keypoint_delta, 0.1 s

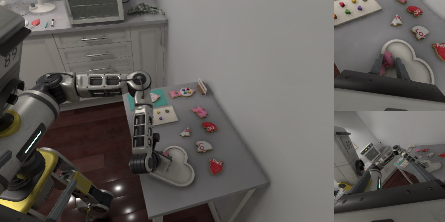R -214 348 186, 17 18 97, 89 39 -23, 110. L 14 758 489, 37 71 60, 85 0 -53, 34. Base. Camera 790, 2 71 70, 100 -3 0

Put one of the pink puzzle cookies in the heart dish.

L500500500513499492487499508 B500500500
